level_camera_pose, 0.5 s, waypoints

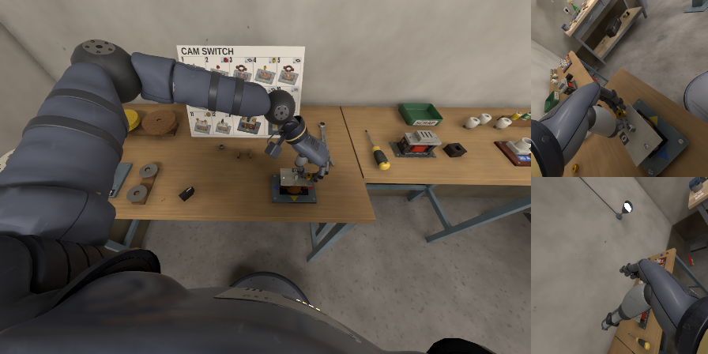R 505 67 121, -20 4 98, 98 0 20, 96, tips 15 -12 123, 21 106 124, 4 106 125, -13 107 122, -28 104 102. L 124 453 310, 0 100 0, -95 0 31, 13, tips 16 -35 123, 23 -62 124, 5 -62 125, -10 -40 63, -21 -39 56. Head 14 56. Camera 1394, 0 83 56, 100 0 0
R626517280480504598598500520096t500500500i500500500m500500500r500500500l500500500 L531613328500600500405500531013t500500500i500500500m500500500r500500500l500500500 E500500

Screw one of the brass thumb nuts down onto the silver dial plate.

L531613328500600500437500578000t502467484i498517494m500517492r500500496l500499496 E499500
